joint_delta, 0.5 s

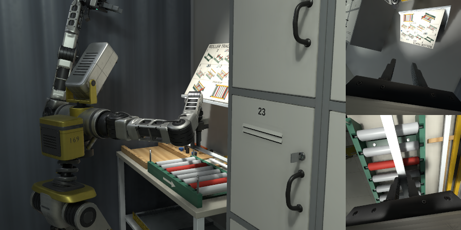R joints 95 88 -75 116 -81 104 -41, 337 -396 150, 5 2 -100, 94 -34 4, 20. L joints 168 -7 129 18 111 102 163, 312 43 757, 40 -87 -28, 88 45 -13, 41. Torso joints 356. Camera -980 -1346 551, 76 62 -16, 63 -78 -1

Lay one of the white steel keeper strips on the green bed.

R495506518600592561569480 L501500500501500500499500
